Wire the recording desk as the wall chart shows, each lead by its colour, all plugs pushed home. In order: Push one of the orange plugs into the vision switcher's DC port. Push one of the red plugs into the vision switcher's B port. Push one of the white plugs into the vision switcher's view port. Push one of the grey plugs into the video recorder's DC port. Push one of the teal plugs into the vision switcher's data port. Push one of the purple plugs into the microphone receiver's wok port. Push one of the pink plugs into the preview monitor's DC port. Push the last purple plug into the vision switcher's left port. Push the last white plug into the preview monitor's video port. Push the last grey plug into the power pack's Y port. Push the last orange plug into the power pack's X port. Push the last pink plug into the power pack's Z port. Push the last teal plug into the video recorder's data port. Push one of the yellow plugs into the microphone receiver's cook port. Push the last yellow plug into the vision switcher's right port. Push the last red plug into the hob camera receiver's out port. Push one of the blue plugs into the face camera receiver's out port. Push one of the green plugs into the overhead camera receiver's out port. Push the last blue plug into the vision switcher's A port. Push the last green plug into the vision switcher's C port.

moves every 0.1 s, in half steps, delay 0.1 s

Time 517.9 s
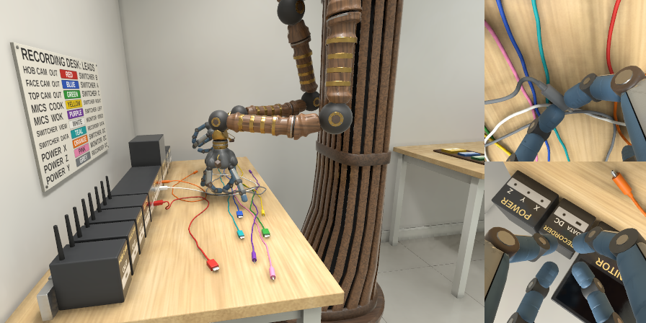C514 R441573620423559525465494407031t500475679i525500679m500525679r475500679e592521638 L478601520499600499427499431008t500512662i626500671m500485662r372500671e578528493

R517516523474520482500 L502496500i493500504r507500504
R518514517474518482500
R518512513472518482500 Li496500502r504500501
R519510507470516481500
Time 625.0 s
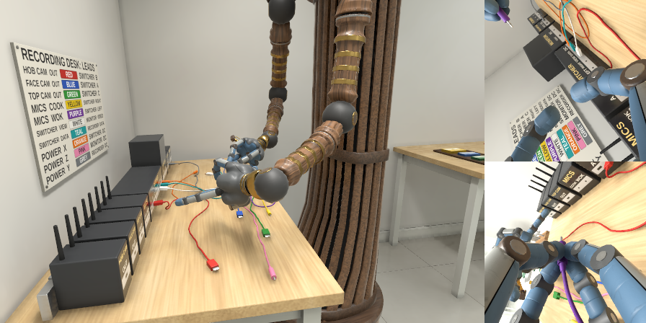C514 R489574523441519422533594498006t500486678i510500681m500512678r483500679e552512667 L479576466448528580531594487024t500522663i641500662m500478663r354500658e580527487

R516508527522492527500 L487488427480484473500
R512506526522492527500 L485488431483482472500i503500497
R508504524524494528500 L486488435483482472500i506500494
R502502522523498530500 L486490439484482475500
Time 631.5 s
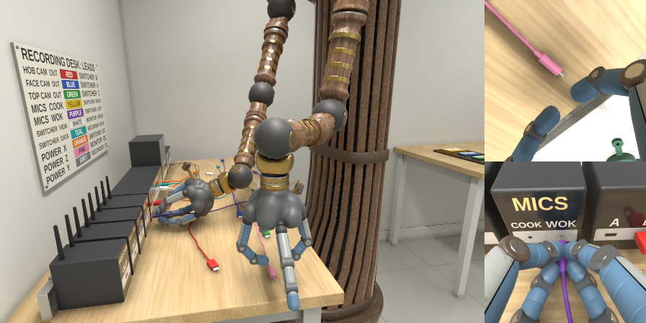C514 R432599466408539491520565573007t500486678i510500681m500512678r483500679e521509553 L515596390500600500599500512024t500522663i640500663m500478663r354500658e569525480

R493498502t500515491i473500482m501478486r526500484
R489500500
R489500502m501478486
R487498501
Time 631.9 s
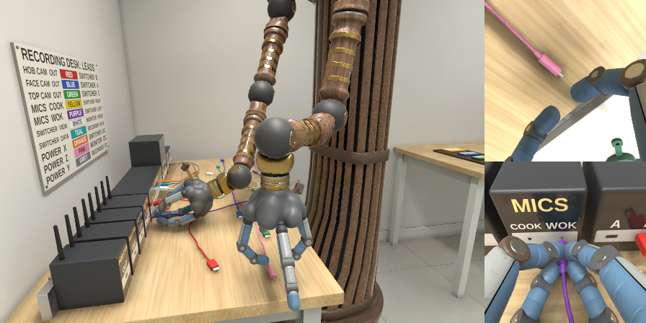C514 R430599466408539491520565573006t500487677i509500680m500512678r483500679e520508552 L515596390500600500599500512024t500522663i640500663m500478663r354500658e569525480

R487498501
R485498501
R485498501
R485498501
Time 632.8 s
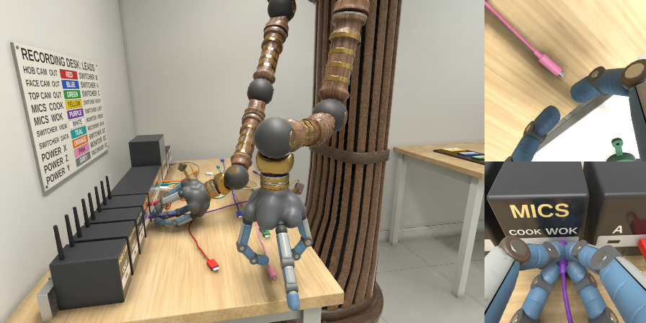C514 R429599465408539491520565573005t500487677i509500680m500512678r483500679e519506549 L515596390500600500599500512024t500522663i640500663m500478663r354500658e569525480

R492498504t499511493i476500484m501479487r524500485 L500500504
R499498504t499509495i479500487m501483490r521500488 L500512511
R505498504t499507496i482500489m501485491r518500489 L500526517
Rt499507497i483500491m501487493r517501491 L498538523498498499500
Rt500505498i488500494m501490495r512501494 L500542523
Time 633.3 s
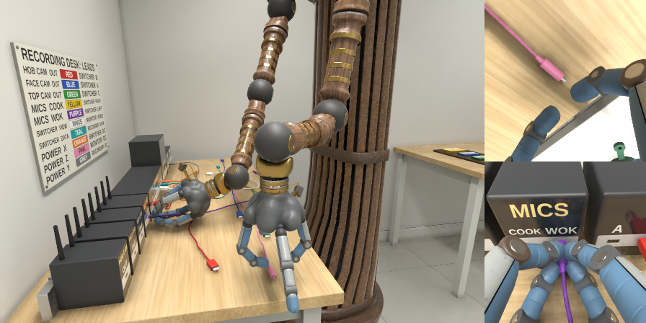C514 R429599465408539491520565573006t500486678i510500680m500512678r483499679e519507551 L515601393500600500599500512024t500522663i640500663m500478663r354500658e571526481

Rt500502499i496500498m500497498r504500498 L503538516
R501498503t500500499i500500499m500500499r500500499 L504530508
Rt500499499i501500499m500501499r499500499 L501520503
Rt500498499i501500499m500501499r499500499 L499514502
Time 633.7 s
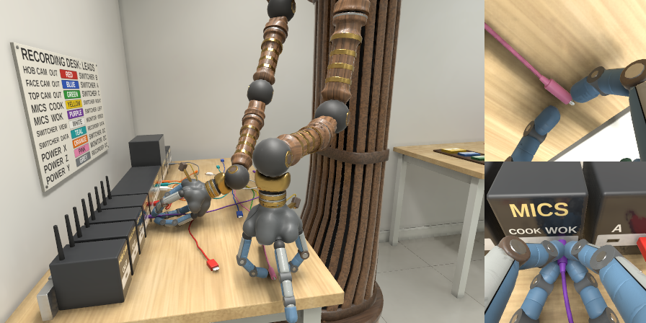C514 R429599465408539491520565573009t500486678i511500681m500514679r481500680e519507550 L515608395500600499599500512024t500522663i640500663m500478663r354500658e572526482

Rt500498500i502500500m500502500r498500500 L499506502
R501496503t500494500i506500499m500506500r495500500 L501502503i504499497
Rt500492501i514500498m500508501r495500500 Li504498496
Rt500494501i511500499r498500500 Lt500495500i505499495m500505500
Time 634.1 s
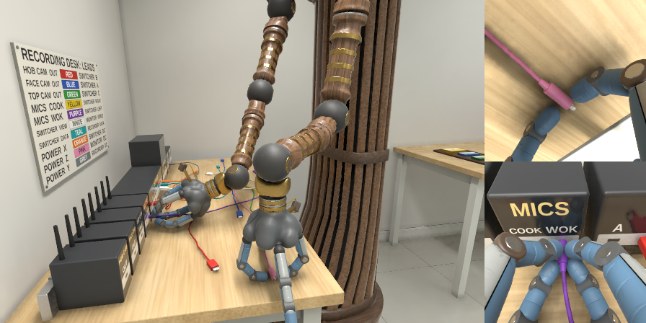C514 R429599465408539491520565573014t500482678i514500680m500516678r479500679e519507550 L515610395500600500599500512024t500521663i642501662m500478663r354500658e571526482

Rt500498501i506500500 Li503500497
Lt500495500m500505500
Lt500495500m500505500
Lt500496500m500504500
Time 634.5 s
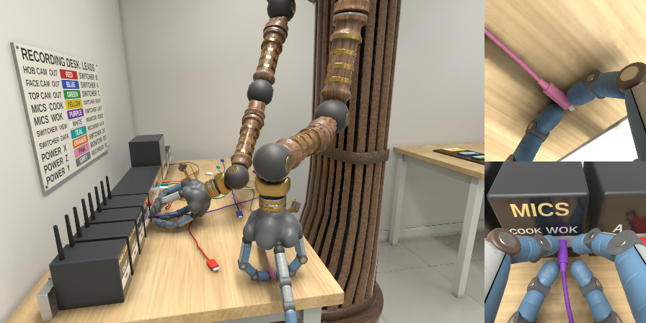C514 R429599465408539491520565573026t500477679i523500679m500523679r477500679e519507550 L515610395500600500599500513014t500516662i646500657m500483662r354500658e572526482

Lt500496501m500504501
Lt500500499i499500501m500502498r501500501
Lt500498497i493500506m500505496r507500506
R503496503 Lm500505495
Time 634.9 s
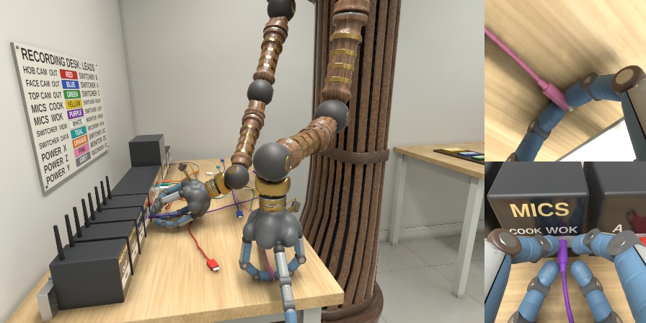C514 R429599465408539491520565573026t500477679i523500679m500523679r477500679e519507550 L515610395500600499599500512009t500514663i646500658m500485663r355500658e572526482

R505494504 Lt500496498i492500506m500505497r508500506
R509492505 Li492500506m500505497r508500506
R515488506 Li492500506r508500506
R521484508 Li492500506r508500505
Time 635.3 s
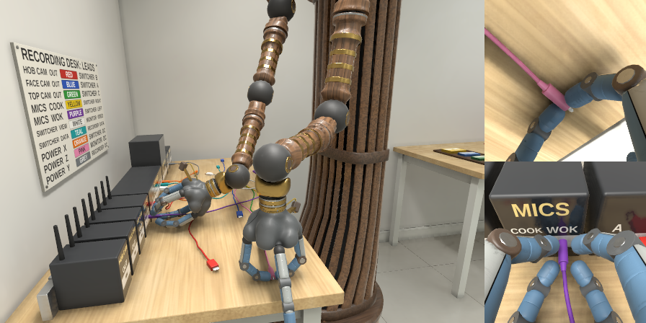C514 R430598465409539491520565573026t500477679i523500679m500523679r477500679e520508552 L515610395500600500599500513008t500513662i641500661m500486662r363500665e572526482

R525480507 Lr508500505
R521484506 L501496503i492500506r508500505
R511492504 L501490503r508500505
L502484501i492501506r509500505
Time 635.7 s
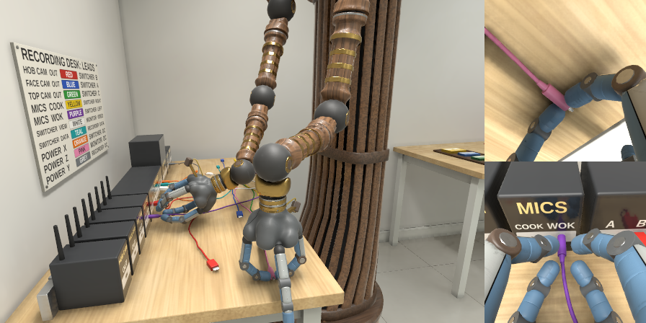C514 R435595466409540491521565573026t500477679i523500679m500523679r477500679e522513559 L515610395500600500599500513008t500513662i638499664m500486662r373500672e572526482

L502480501i492500505r506500503
L501474503i492500505
L500470504i492500505r503500501
L499466502i492500505
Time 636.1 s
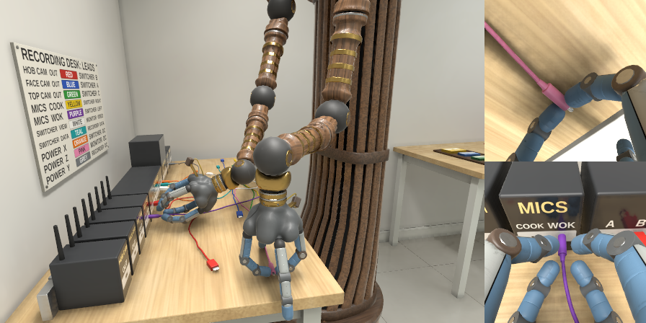C514 R435595466408539491520565573026t500477679i523500679m500523679r477500679e522513559 L515605395500600499599500512008t500513662i627500671m500486662r382500676e573526482

L501464503i492500504r503500501
L502472501
L501486503
Li497500501
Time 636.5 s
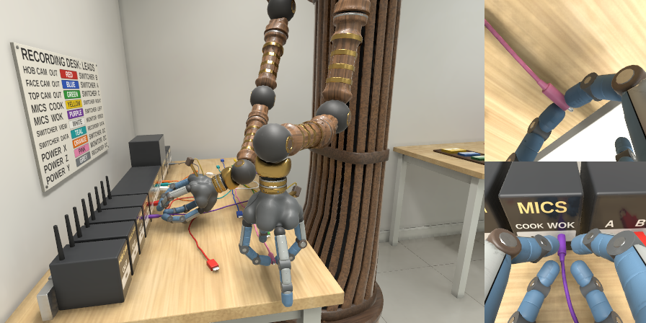C514 R435595466408539491520565573026t500477679i523500679m500523679r477500679e522513559 L515600395500600499599500512008t500513662i619500676m500486662r385500677e573526483

hold
hold
hold
R518484504501500496500t500498500i502500500m500502500r498500500 L496490518502504507500
R538470508501500492500 L491480537501510515500t500495497m500508495r499500499
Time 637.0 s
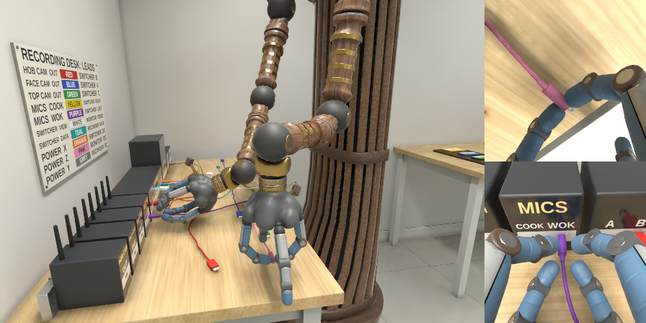C514 R435595466409540491521565573026t500477679i523500679m500523679r477500679e523514561 L514599395500600500599500512008t500513662i616500677m500486662r385500677e574526483

R553456511501500485500t500498500m500502500 L487472553501516522500t500494496m500509494
R563448515502500484500 L483468562502520524500r499500500
R552446521498500482500 L479468567503522527500m500509494
R529454530495498485500 L479470569504522529500
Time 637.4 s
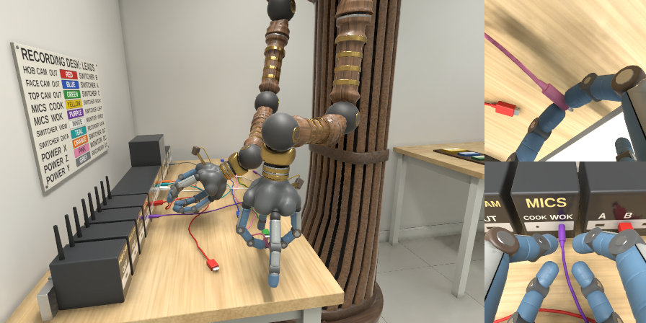C514 R447586469414550491527561574031t500475679i525500679m500525679r475500679e530521575 L510593407484599501599516500007t500513662i616500677m500486662r384500677e587528489

R482474542488496493500 L478472571506522530500r501500500
R439496556477496504500 L476472570509522529500e558498515
R420504571471494510500 L478472571509524529500e552496511
R425502581470492512500 L478472571510524529500
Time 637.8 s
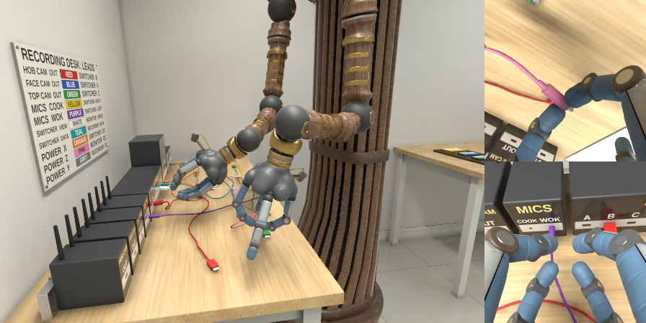C514 R443581476416553484529567569031t500475679i525500679m500525679r475500679e534525585 L506588420467594508593534487007t500513662i616500677m500486662r385500677e597528493

R442496587467492513500 L478474571510522529500
R463492589465490513500 L478476571513522528500
R490490586464488510500 L478478571514522526500
R513492580461490507500 L477478568516522527500
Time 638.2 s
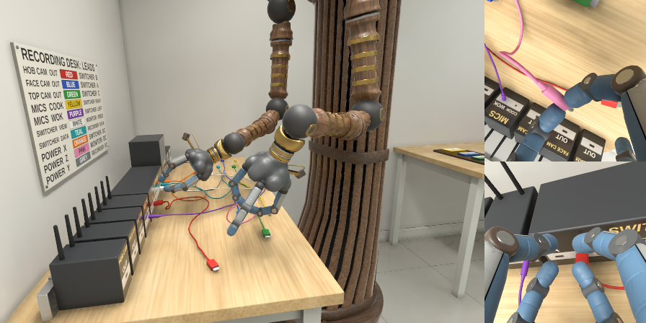C514 R430580493414540468519583553031t500475679i525500679m500525679r475500679e545528602 L500582436451585521581553475007t500513662i616500677m500486662r385500677e606527496

R541496567461490501500 L477480568516522527500
R562500553464490493500 L476482570516522527500
R575502540466492489500e564490558 L476482570518522526500
R580502532467494486500 L476484570519522524500
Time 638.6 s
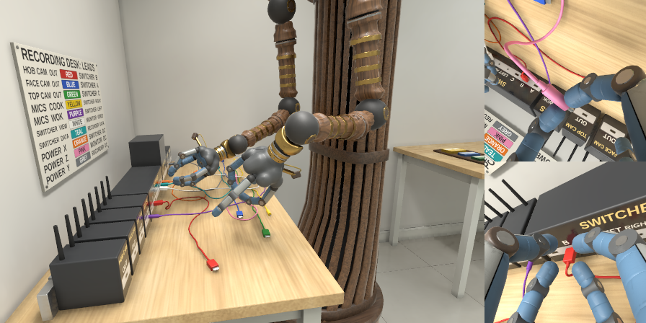C514 R439579508418529451518595527031t500475679i525500679m500525679r475500679e564527619 L493577453440569541562572469007t500513662i616500677m500486662r385500677e610526497

R580500525466494483500 L474486569520522522500
R575496522466496481500 L474486569521522523500
R568492517468498482500 L474488569522520521500
R562484512468498484500 L475490568521520518500
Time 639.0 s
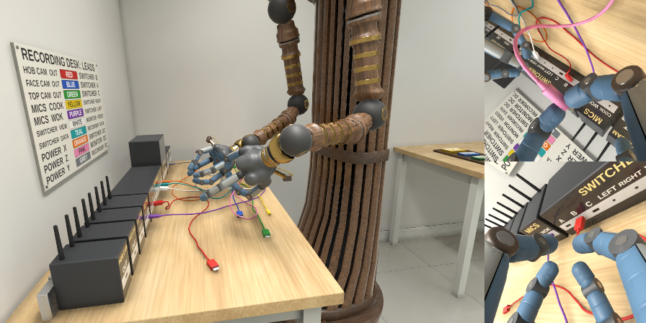C514 R454579513423527442529596507031t500475679i525500679m500525679r475500679e574524627 L488573467438554558546584471007t500513662i616500677m500486662r385500677e608527496

R558480515468496484500 L474490569521522518500
R555474518466496483500e488484572 L474490571523522517500
R556470521466496481500e485480575 L474492571524520515500
R557470523469494480500e471478585 L475494572526520516500
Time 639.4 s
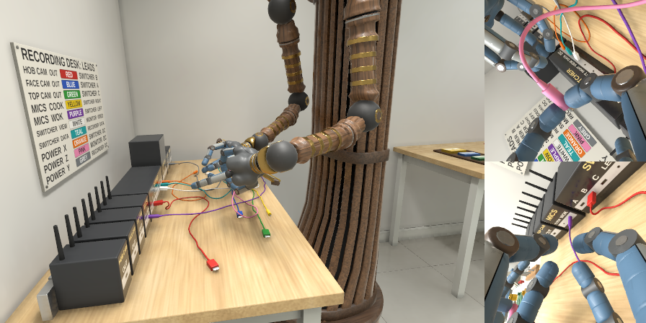C514 R467575516428522435541590485031t500475679i525500679m500525679r475500679e575521640 L482571483443534574530593480007t500513662i616500677m500486662r385500677e602528495

R558470528469494480500e458474589 L474496571526520516500
R559470530469494480500e455470588 L473496573525522513500
R552476528475494482500e451472576 L474496571526522512500
R537484520481494487500e456478556 L474500571526520510500
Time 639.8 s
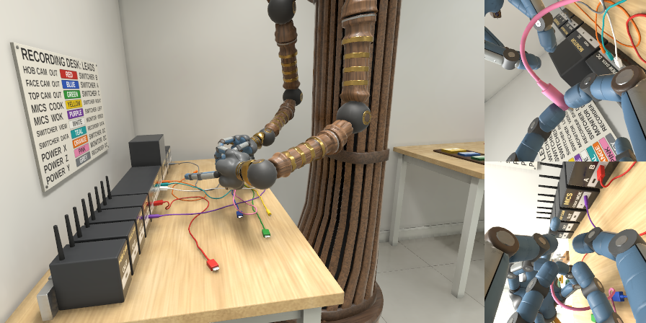C514 R480568521434517427556576467031t500475679i525500679m500525679r475500679e569515658 L476569499453512587517598495007t500513662i616500677m500486662r385500677e592528493

R522490510490496492500e472488530 L478500560523516508500
R511496504 L484500543517512506500
L494500523509506503500
R503498499 L501498509
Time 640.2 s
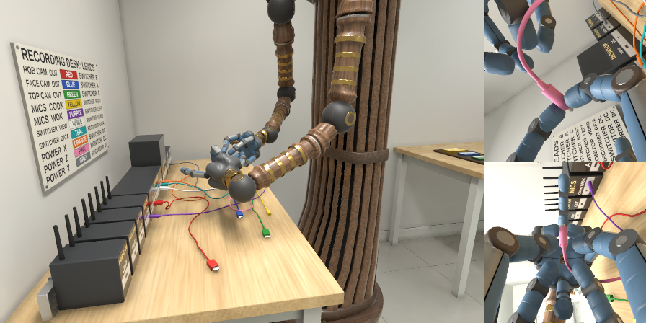C514 R485566524437516424562569463031t500475679i525500679m500525679r475500679e564512666 L471568512464494593511599511007t500513662i616500677m500486662r385500677e579528491

hold
hold
hold
hold
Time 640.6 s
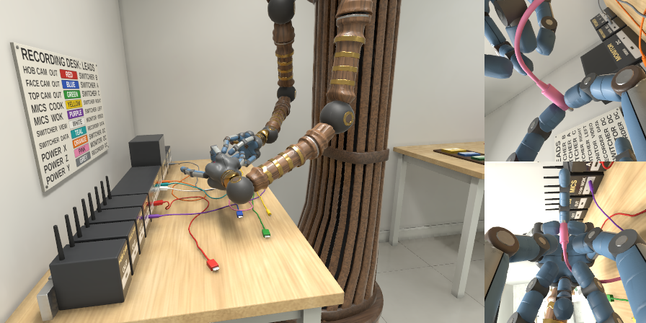C514 R486566524437516424562569463031t500475679i525500679m500525679r475500679e564512666 L471568513465492593511599512007t500513662i616500677m500486662r385500677e579527491

L501500498
R503500497
L503500499
L503500499
hold
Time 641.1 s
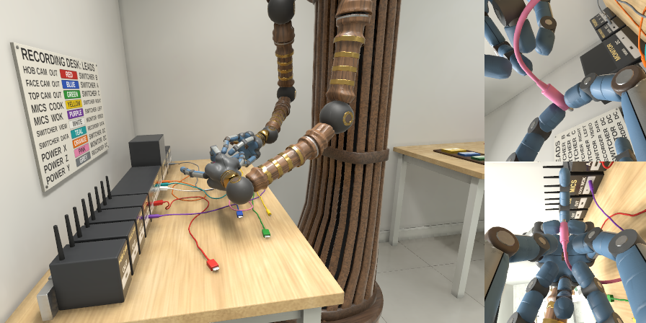C514 R486566524437515424562569463031t500475679i525500679m500525679r475500679e564512666 L471569513464493593511599512007t500513662i616500677m500486662r385500677e579527491

hold
hold
hold
hold
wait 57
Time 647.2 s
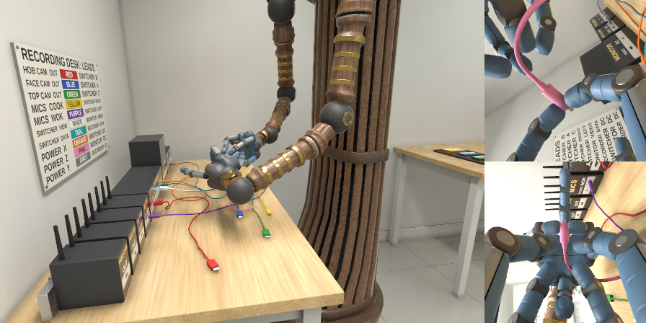C514 R486566524437516424562569463031t500475679i525500679m500525679r475500679e564512666 L471569513464493593511599512007t500513662i616500677m500486662r385500677e578527491

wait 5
R495500492499500502500
R485502482499502504500
R481504476
R480504473499502502500 L502498501500502500500
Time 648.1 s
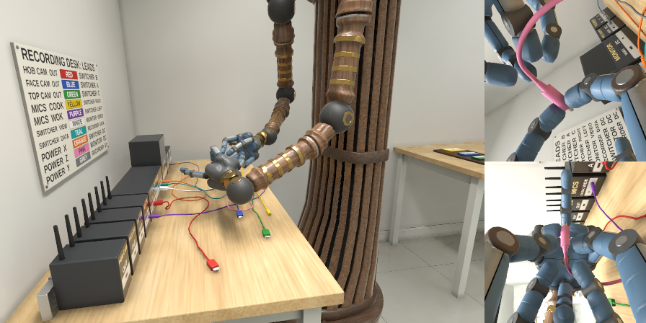C514 R483566520436514424560570462031t500475679i525500679m500525679r475500679e562514662 L471569513464493593511599512007t500513662i616500677m500486662r385500677e578527491

R481504476
R484502481 L503498499500500500500
R485502482
R487502484 L502500501
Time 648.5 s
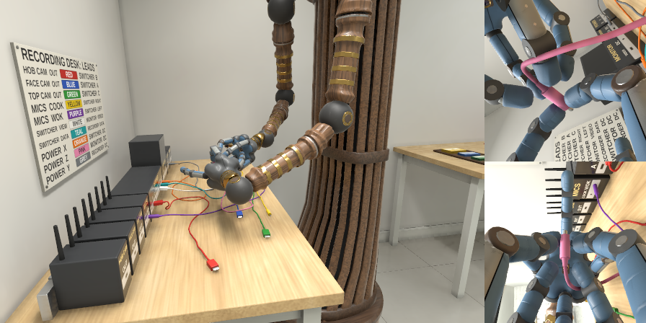C514 R479567516436513425560570461031t500475679i525500679m500525679r475500679e561516658 L471569513465493593511599512007t500513662i616500677m500486662r385500677e578527491

R492500488m500501499
hold
hold
Rt500503500i496500499m500498500r504500499
Rt500505500i494500500m500497501r506500500
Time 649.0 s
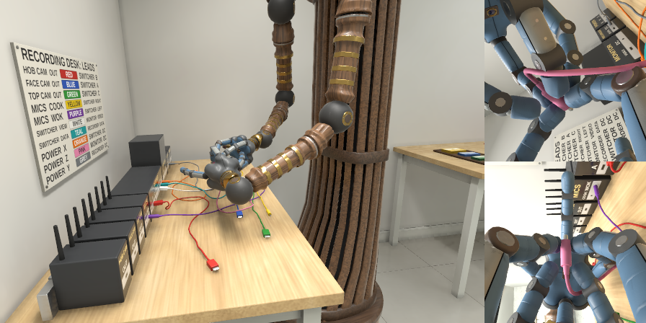C514 R477568514436514425560570461031t500475679i525500679m500525678r475500679e560518655 L471569513465493593511599512007t500513662i616500677m500486662r385500677e578527491

Rm500497501
Rt500505500i494500500m500496500r505500500
Rt500505500i493500499m500495500r506500499
Rt500505500i492500499m500495500r506500500
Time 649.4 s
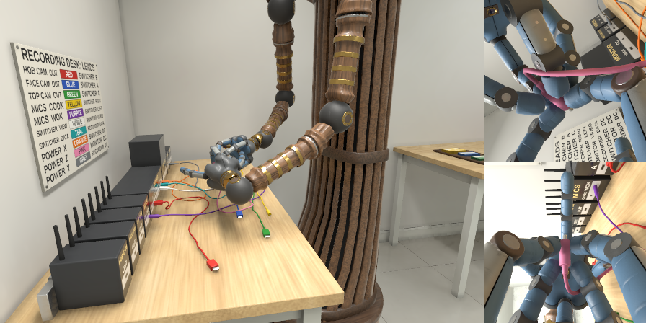C514 R477568514436514425560570462023t500480679i521500680m500522679r481500679e560518656 L471569512465493593511599512007t500512662i616500677m500486662r385500677e578527491

Rt500505500i492500498m500495500r501500499
Rt500505500i490500498m500494500
Rt500505500i490500498m500494500r500501499
Rt500500499i489500497m500499499
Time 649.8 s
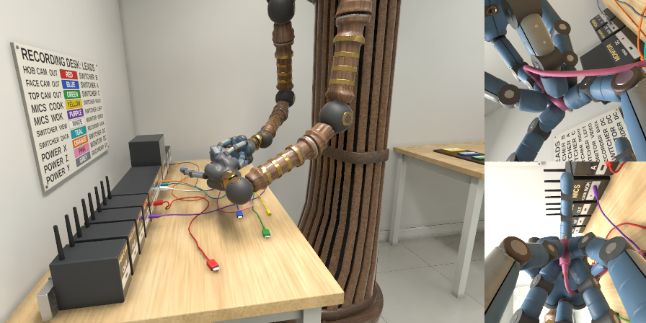C514 R477568514435514425560570462012t500486679i518500682m500518680r482499679e561517656 L471569512465493593511599512007t500512661i616500677m500486662r385500677e578527491

Rt500499499i488500497
Ri486500498
Ri486500498
Rt500502499i488500494m499495498r505501497
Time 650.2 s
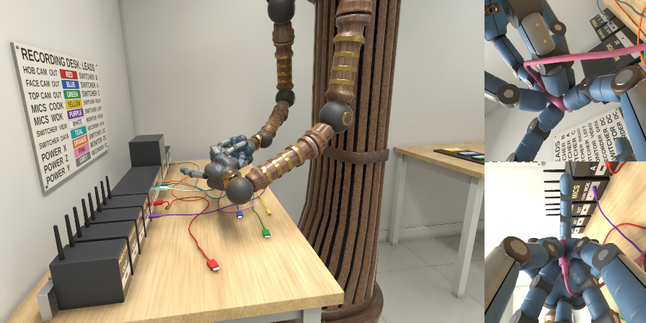C514 R477568515435514425560570462013t500486679i514500684m501518680r481499680e561517656 L471569512465493593511599512006t500511660i616500677m501485663r385500677e578527491

Rt500506497i485500489m499489495r511501494
Rt500510495i480500485m500484492r517501491
Rt500509495i478500485m500484491r517501491
L502500505
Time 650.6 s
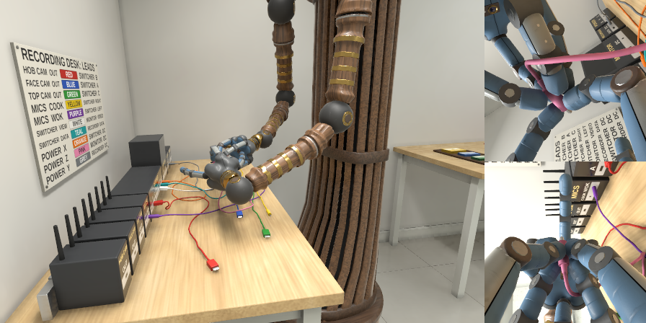C514 R477568515435514425560570462008t500488678i513500683m501515679r482499679e561517655 L471569512465493593511599512007t500511660i616500677m501485663r385500677e578527491

hold
Lm499511492
hold
hold
Lm499511493
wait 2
Lt500498499m499506496
Lt500501500m500501500
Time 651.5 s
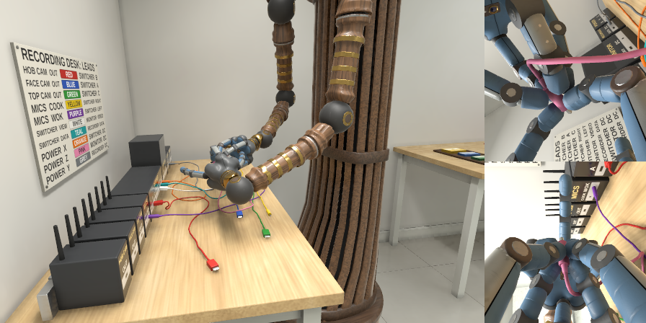C514 R477568515435514425560570461007t500488678i512500682m502515678r483498679e561517655 L471568512465493593511599512006t500511660i616500677m501485663r385500677e578527491

Lm500499500
Lt500502500m500499499
Lt500503501m500499499
Lt500505501m500498499
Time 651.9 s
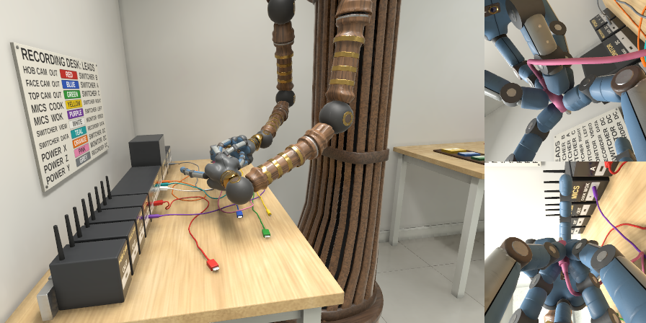C514 R477568515435514425560570461007t500488678i512500682m502515678r483498679e561517655 L471568512465493593511599512009t500511659i616500677m501482663r385500677e578527491

Lt500512503i512500494m499494500r487500494
Lt500515505i520500489m499493500r483500491
Lt500514506i520500488m499496501r483500490
Rt500505497i485500491m498490494r512501494 Lt500503502i516500489m500499500r484500489
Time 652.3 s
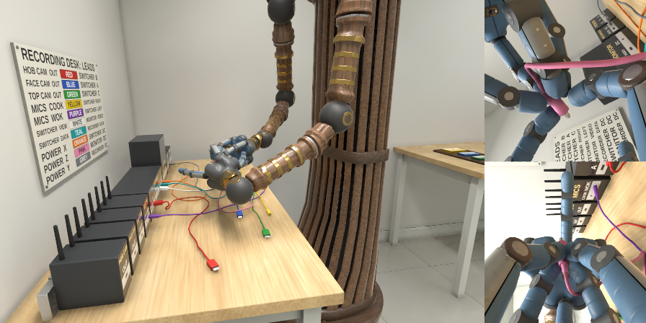C514 R477567514435514425560570461007t500488678i510500681m502515678r483499679e560518655 L471569513465493593511599512027t500523662i630500669m500476662r372500671e578527491

Lt500498500i511500491m500501500r486500490
Rm498490495 Li508500494r490500492
L505500493t500502500i505500496m500498500
L510500478m500497500r499500498
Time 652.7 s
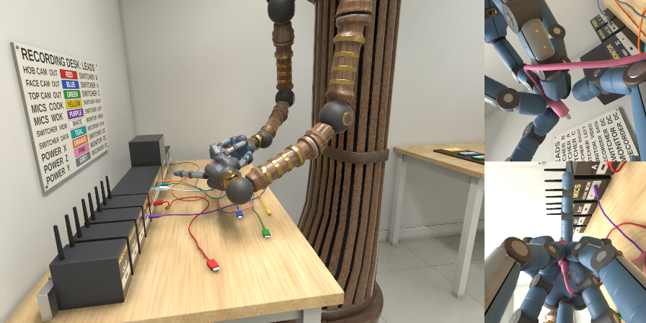C514 R477567514436514425560570461008t500488678i510500681m501515678r482498679e560518655 L471569513465493593511599512028t500524663i643500660m500477663r356500659e578527491

R499506502499502497500 L515500461498500499500t500502500r497500497
R497518503493506491500 L521502444497498497500r497500497
R493532506488512485500 L522504429491496490500r497500497
R488546508487520478500 L521502420483492483500
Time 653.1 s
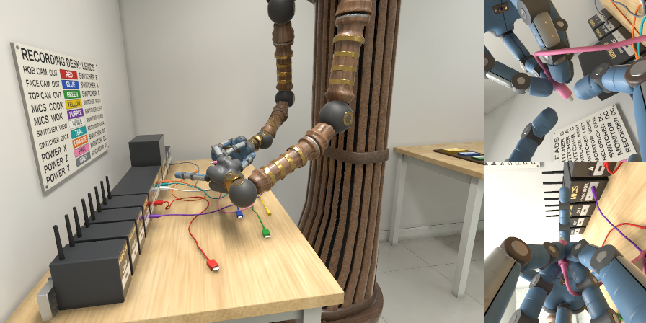C514 R477569514435514426561567459008t500488678i510500681m501515678r482498679e560518655 L474569505464494593512599511033t500526663i646500658m500474663r359500662e578527490

R486552510493522478500t500507496i483500490m499488493r514502492 L518500422477490481500r497500497
R487556512506524485500t500508496i481500489m499486492r516502492 L519500426476488478500r497500497
R488548510517518495500t500508495i480500488r516502491 L515500431474488478500
R488532508528508504500t500507496i483500490m499488493r514502492 L514502439473488479500r495500496
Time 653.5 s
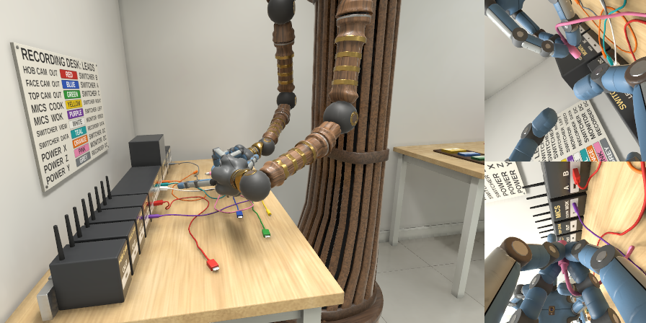C514 R473581517426520436562557446008t500488678i510500681m501515678r482498679e562520648 L478571487458514590526597497033t500526663i646500658m500474663r362500665e582528489

R487516506534500511500t500505497i485500492m499490495r512501494 L511502448473488479500
R486508510536496513500t500506497i484500491m499489494 L506500455473486481500r495500496
R484504513534494513500i483500490m499488494r514501493 L504498461472486483500r495500496
R481502516533494514500t500508495i481500488m499486492r516502491 L504498467472486483500r496500496
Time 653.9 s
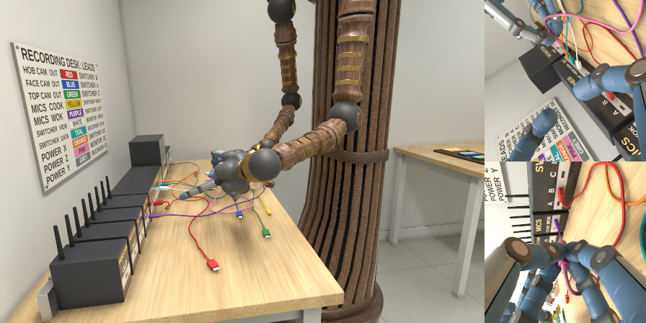C514 R469586519423530444556574463008t500488678i510500681m501515678r482498679e568521642 L480572473453541578543588480033t500526663i646500658m500474663r358500661e587528490

R477502521532492516500r517502491 L500498472472486483500
R474502524532492516500 L498498476471486485500r496500496
R469500531533494514500m499486492 L499498478471484487500
R465500536533494514500 L499496480470482489500
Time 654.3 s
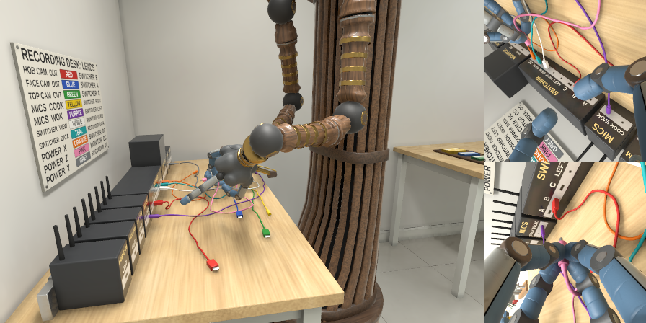C514 R465587523422534447549585483007t500488677i510500681m501515678r482499679e569521642 L480573467452559565555578469033t500526663i646500658m500474663r358500661e590528492

R462502544534494517500 L503496482470482489500
R460502549534494517500 L507498481473482488500
R456502556533496514500 L510500478474480488500
R451502563533496514500 L515504476474478490500
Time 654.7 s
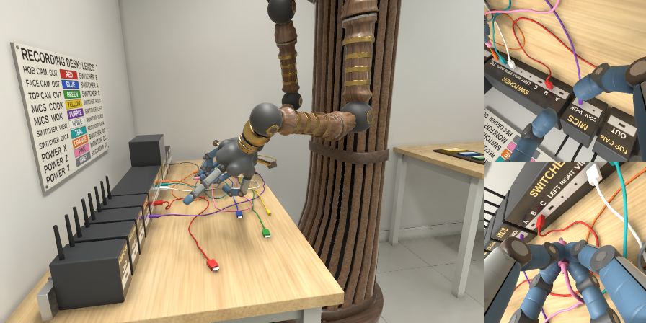C514 R456588532420538452539592508007t500488677i510500681m501515678r482499679e567521644 L480573462451576543566564462033t500526663i646500658m500474663r357500661e597528494

R448502570533498514500 L522506474476476489500
R449504579533498514500 L530506471476474489500r495500496
R450504584534500513500 L536508466478474490500
R450504590534502513500 L541508464478474490500r497500497
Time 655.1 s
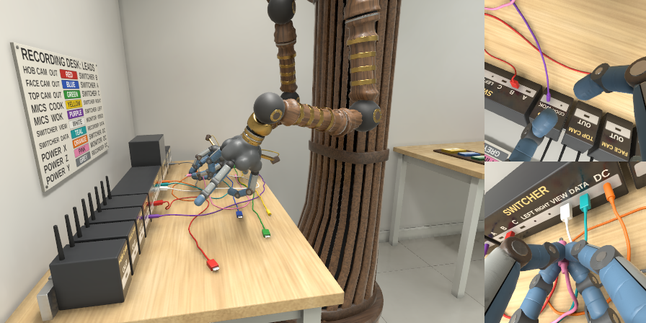C514 R443589550417540461527590535007t500488677i509500680m501515678r482499679e564519650 L485575453453587516579550465033t500526663i646500658m500474663r355500659e607527497

R451502591532502512500 L544508461478472490500
R456502595531502509500 L549508459479472492500
R460502596530504507500 L547506460481476493500e538492506
R462500597529504509500t500507496i483500490m499488493r514501492 L536504471485482494500
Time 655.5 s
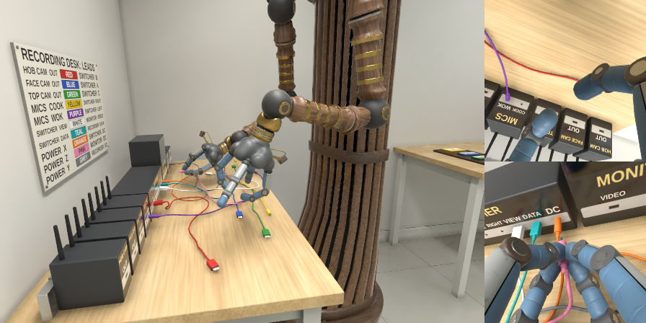C514 R434590568414542471522582553007t500488677i509500680m501515678r482499679e562518655 L494577445457590496588541474033t500526663i646500658m500474663r354500657e613526500

R464500598529504509500t500505498i485500492m499490495r512501494 L521500482491488497500
R467500601528504506500t500506497i485500491r513502493 L509500493
R465508583522504504500t500506497r512502494
R461520554516502502500i485500491
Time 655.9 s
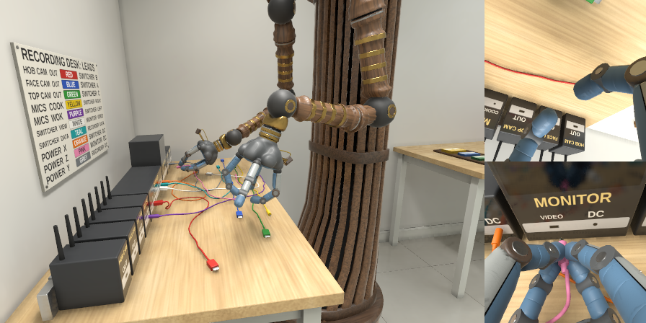C514 R425590590411542482519570569008t500488678i510500681m501515678r482498679e561515661 L499578440461591486591536480033t500526663i646500658m500474663r354500657e617525500

R466522524510502502500
R476518506
R487512500
hold
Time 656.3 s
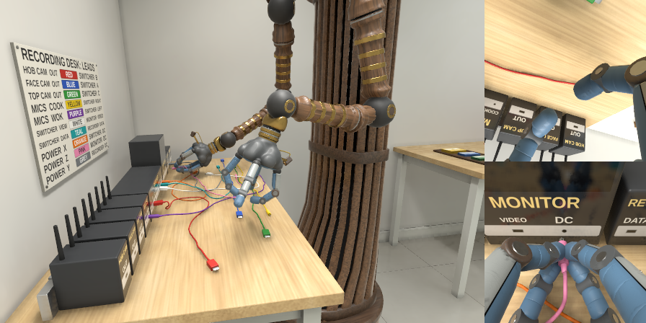C514 R417595597410542487519564574008t500488678i510500681m501515678r482498679e557517658 L499578440461591486591536480033t500526663i646500658m500474663r354500657e617525500

hold
hold
R501498498
hold
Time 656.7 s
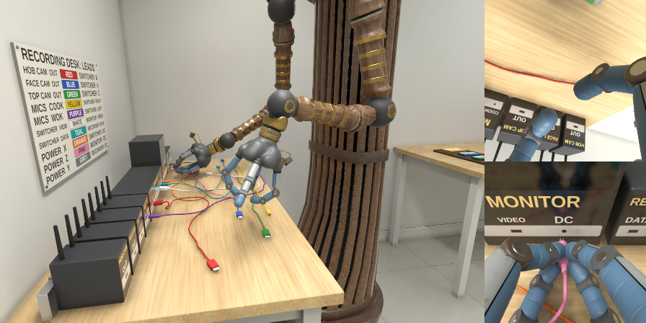C514 R417596597410543487519564574008t500488678i510500681m501515678r482498679e557517657 L499578440461591486591536480033t500526663i646500658m500474663r354500657e617525500

hold
R501496498
hold
hold
